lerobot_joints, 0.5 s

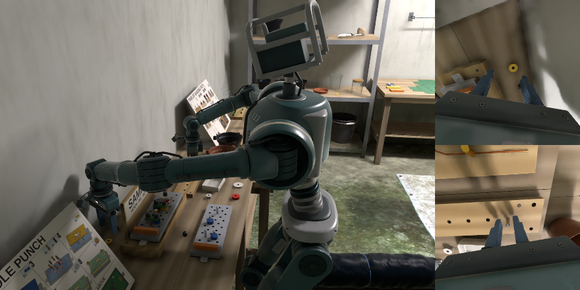R joints 72 66 -93 98 80 -73 24, 432 -364 44, -1 0 -100, 17 -99 0, 24. L joints 88 21 -110 57 -80 72 -85, 592 172 81, 0 1 -100, 86 -51 0, 57. Torso joints 418. Base. Camera 50 1036 781, 17 -90 -40, -98 -18 -2
{"right_j1.pos": 72.2, "right_j2.pos": 66.1, "right_j3.pos": -92.9, "right_j4.pos": 97.8, "right_j5.pos": 80.3, "right_j6.pos": -72.7, "right_j7.pos": 23.8, "right_grip.pos": 22, "left_j1.pos": 88.3, "left_j2.pos": 20.6, "left_j3.pos": -109.6, "left_j4.pos": 57.3, "left_j5.pos": -80.5, "left_j6.pos": 72.4, "left_j7.pos": -84.9, "left_grip.pos": 52, "t1.pos": 417.5, "forward.pos": 0.0, "left.pos": 0.0, "turn_left.pos": 0.0}

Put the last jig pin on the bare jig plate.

{"right_j1.pos": 72.2, "right_j2.pos": 66.1, "right_j3.pos": -92.9, "right_j4.pos": 97.7, "right_j5.pos": 80.3, "right_j6.pos": -72.7, "right_j7.pos": 23.8, "right_grip.pos": 0, "left_j1.pos": 88.3, "left_j2.pos": 20.6, "left_j3.pos": -109.6, "left_j4.pos": 57.3, "left_j5.pos": -80.5, "left_j6.pos": 72.4, "left_j7.pos": -85.0, "left_grip.pos": 52, "t1.pos": 417.5, "forward.pos": 0.0, "left.pos": 0.0, "turn_left.pos": 0.0}
